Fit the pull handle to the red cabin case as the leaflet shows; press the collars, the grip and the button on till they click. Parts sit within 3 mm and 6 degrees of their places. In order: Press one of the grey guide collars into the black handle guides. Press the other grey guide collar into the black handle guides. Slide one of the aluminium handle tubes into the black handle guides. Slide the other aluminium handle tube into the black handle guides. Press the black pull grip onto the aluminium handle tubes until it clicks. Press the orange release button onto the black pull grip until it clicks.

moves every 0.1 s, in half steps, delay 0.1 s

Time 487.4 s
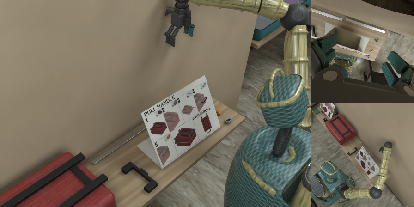C543 R533736611500600500571500570112e650694589

hold
E499510
E495532
E492555
E491563
E493549
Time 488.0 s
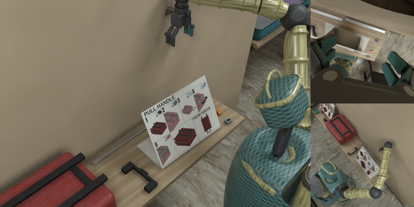C543 R533736611500600500571500570112e650694589

hold
hold
hold
hold
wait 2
R504510502500498504500
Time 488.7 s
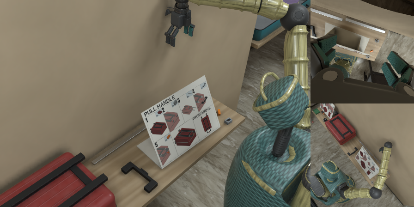C543 R533736611500600500571500570112e650694589

R509522506502498511500
R518540510503494517500
R525556513501486521500
R532578520500478523500e585560553
R538594526500470526460e594580564
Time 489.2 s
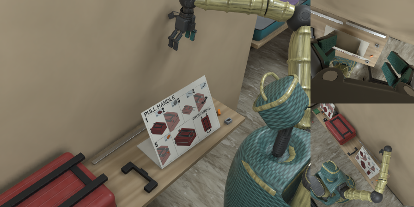C543 R537744613489599502566506574112e661699593

R543604527496460524460e594594566
R546604525497452521460e584602563
R544608525497446518460e574608558
R545608526497444518470e567610550
R545606526497446518500e564610542
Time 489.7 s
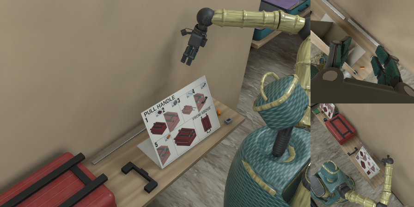C543 R549775621469595490525519595057e687730612

R546606525498446520500e562608534
R545608523500446523500e559604527
R545608526502448525500e557602519
R545606526504448526500e551598513
R544604522504448528500
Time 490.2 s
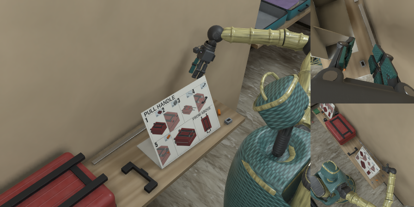C543 R560802628461588473477519595046e700752618

R544600517504450528500
R542594514504454526500
R535576507505462523500
R527558502504468518500
R521538499503476512500
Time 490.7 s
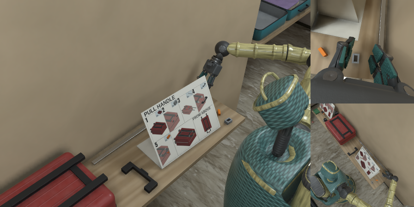C543 R571828632456579457436505576046e711772619

R512524497501486506500
R505510497501494502500
R501500497500498500500
hold
hold
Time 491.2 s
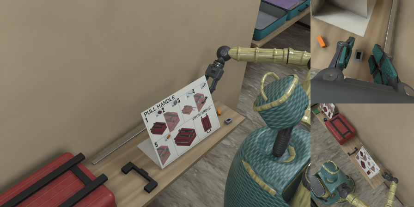C543 R575834632456576453426500568046e712775619

hold
hold
hold
R497498499
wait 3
R498506497
R497516495
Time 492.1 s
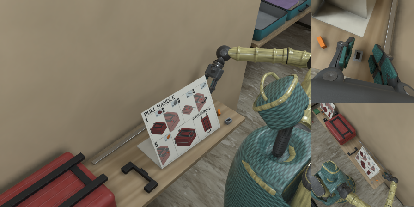C543 R574834632456577453427500568046e712775619

R497528492500498500500
R496536490
R494542490500498500500
R495540492501498502500
R496530493
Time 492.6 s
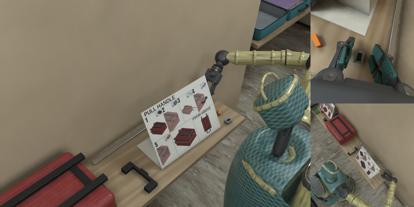C543 R573841630457576452426500567046e710776620

R497520495502498499500
hold
R499502498500500500500
hold
hold
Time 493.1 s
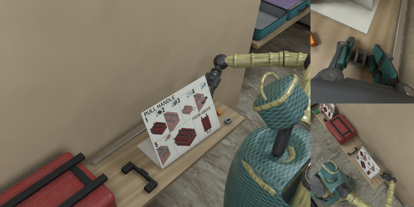C543 R573846629458577452425500566046e709777621

R499498498500500500460
R499498498500500500460
R500498500500500500460
R500500500500500500470
R499498498
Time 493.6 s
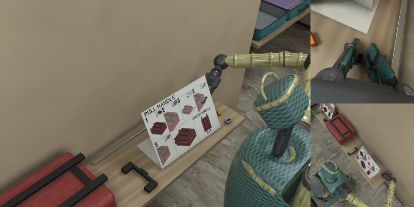C543 R573846629457576452425500566025e709777621

R499492498
R499484498
R494468494501504497500
R486450492500506496500e496490500
R475428487497510495500
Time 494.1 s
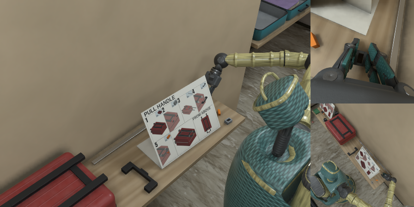C543 R572841629457577453426501567025e709775620

R466410484496516493500
R458396479495520492500
R452388476493522488500
R446386475493524488500
R444386474493526488500e461442501
